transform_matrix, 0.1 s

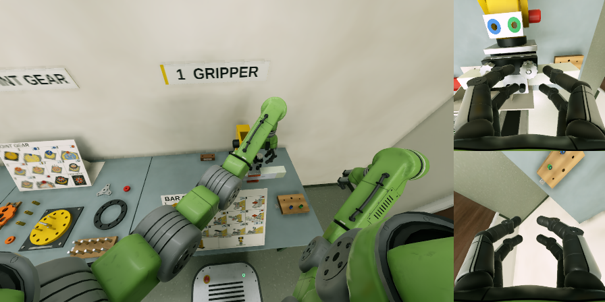R 353 -520 1065, 22 -26 -94, 77 64 0, 24, tips 19 -20 147, 18 20 147, -18 20 147, -18 -20 146. L 527 -200 1063, -3 1 -100, -10 -100 0, 45, tips 19 29 146, 18 -32 147, -18 -26 146, -18 26 147. Base. Camera 111 -10 1610, 65 -6 -76, -9 -100 0
right matrix: -0.604 0.765 0.222 0.353 0.720 0.644 -0.261 -0.520 -0.342 0.002 -0.940 1.065; gripper: 0.024; thumb: 0.019 -0.020 0.147; index: 0.018 0.020 0.147; middle: -0.018 0.020 0.147; ring: -0.018 -0.020 0.146
left matrix: 0.995 -0.099 -0.034 0.527 -0.098 -0.995 0.007 -0.200 -0.035 -0.004 -0.999 1.063; gripper: 0.045; thumb: 0.019 0.029 0.146; index: 0.018 -0.032 0.147; middle: -0.018 -0.026 0.146; ring: -0.018 0.026 0.147
base: 0.000 0.000 0.000

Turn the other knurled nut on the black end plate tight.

right matrix: -0.604 0.765 0.222 0.353 0.719 0.644 -0.262 -0.521 -0.343 0.002 -0.939 1.064; index: 0.018 0.021 0.147; middle: -0.018 0.020 0.146
left matrix: 0.990 0.136 -0.036 0.527 0.136 -0.991 -0.009 -0.203 -0.037 0.004 -0.999 1.070; gripper: 0.038; thumb: 0.019 0.027 0.146; index: 0.018 -0.027 0.147; middle: -0.018 -0.027 0.146; ring: -0.018 0.027 0.147
